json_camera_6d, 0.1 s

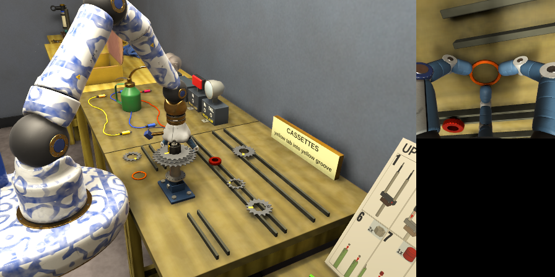R -102 79 1150, -1 89 46, 22 -45 87, 39, tips 0 -29 133, 24 14 132, -22 13 132. Base. Camera 603, 2 -89 -46
{"arm": {"position": [-0.102, 0.079, 1.150], "rotation": [-0.976, -0.110, 0.190, 0.220, -0.445, 0.868], "gripper": 0.039, "thumb": [0.000, -0.029, 0.133], "index": [0.024, 0.014, 0.132], "middle": [-0.022, 0.013, 0.132]}, "base": [0.000, 0.000, 0.000]}

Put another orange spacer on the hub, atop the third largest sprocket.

{"arm": {"position": [-0.102, 0.081, 1.150], "rotation": [-0.976, -0.110, 0.189, 0.219, -0.444, 0.869], "gripper": 0.023, "thumb": [0.000, -0.024, 0.131], "index": [0.019, 0.011, 0.130], "middle": [-0.018, 0.011, 0.130]}, "base": [0.000, 0.000, 0.000]}
